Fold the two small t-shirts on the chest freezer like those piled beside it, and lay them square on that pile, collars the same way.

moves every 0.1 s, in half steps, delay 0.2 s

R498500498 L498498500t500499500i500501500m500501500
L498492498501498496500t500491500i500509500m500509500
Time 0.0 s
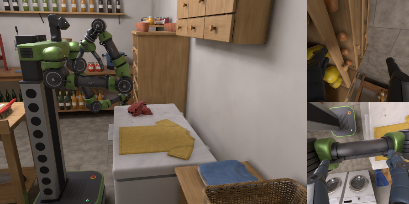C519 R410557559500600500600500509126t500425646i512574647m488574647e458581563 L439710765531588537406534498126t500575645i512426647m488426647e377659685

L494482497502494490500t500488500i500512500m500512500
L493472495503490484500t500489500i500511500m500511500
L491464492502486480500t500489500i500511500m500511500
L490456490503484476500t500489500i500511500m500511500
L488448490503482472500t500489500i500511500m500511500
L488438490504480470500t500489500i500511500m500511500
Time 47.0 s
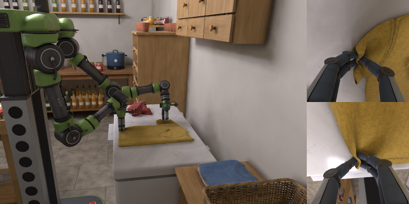C519 R451655567500600500515500401001t500491647i512508648m488510647e398625489 L523655598500600500515500401000t500510646i512494647m488495647e435602600

Rt500514494i500490497m500492496 Lt500482491i500514493m500515493
R498502498t500524487i500482492m500484492 L498496498t500472484i500521488m500522488
R499496496504500501500t500530481i500477488m500478488 L500480492502500498500t500471482i500522487m500524487
R499490494506500501500 L501466486506500499500
R500484492508500500500i500479489 L500456480509500498500
R500482490510500500500t500527483 L501450476511500498500m500523487
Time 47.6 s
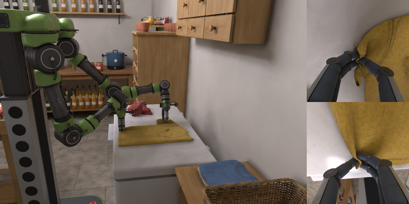C519 R451655567500600501515501401000t500493645i512507646m488508646e398626489 L523655598500600500515500401000t500509645i512496647m488497647e435602600

R498482487512500500500 L501448474511500498500t500472483
R499482485512500502500 L502448468511500498500
R499480484512500502500 L503448464511500498500
R501480484512500502500 L504446460511500496500
R501482482514500503500 L505446454513500496500
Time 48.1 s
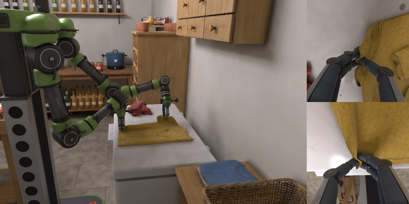C519 R452652565499600508515508401000t500494645i512507646m488508646e396626486 L524644593502600508515507401000t500509645i512496647m488497647e435602595

R502482480514500501500 L505448450513500496500
R500484478514500501500 L505452444513500496500
R503484476516500501500 L505456442513500496500
R501486476516500503500 L506462438515502497500
R501488474516500503500 L508468434515502497500
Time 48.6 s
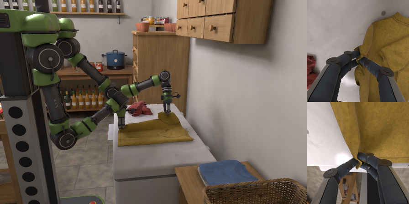C519 R452648562498599517515517403000t500494645i512507646m488508646e393626483 L525635585504599515515515402000t500509645i512496647m488497647e437601590

R503490474516500503500 L509476432515502497500
R503494474516500503500 L509484430515500497500
R503496472516500503500 L507492430513500496500
R501500472516500503500 L507500430513502496500
R501502474516500501500 L507508432513502496500
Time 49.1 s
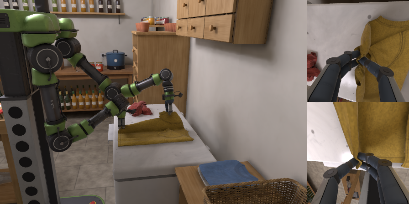C519 R453646557496596529514530405000t500494645i512507646m488508646e389627479 L527629570507596527514526404000t500509645i512496647m488497647e440598580

R501504476516500501500m500479489 L509516432515502497500
R503506476516500501500 L508522436515502497500
R503508476516500503500 L507530440513502496500
R502510478514500503500 L507534444513502496500
R501510482514500503500 L506538448513502494500
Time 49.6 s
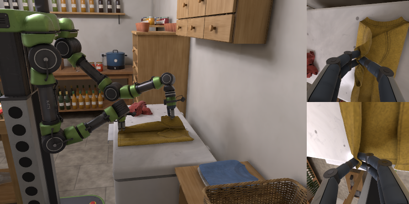C519 R454647551495591540514540410000t500494645i512507646m488508646e384626477 L529631557509593536514535407000t500509645i512496647m488497647e441595571

R499512484514500501500 L505542452513502494500
R499514484514500501500 L504544458511502496500
R499514485512500500500 L503544462511502498500
R500514488512500502500 L502544468511502498500
R500514490510500502500 L501542472509502498500
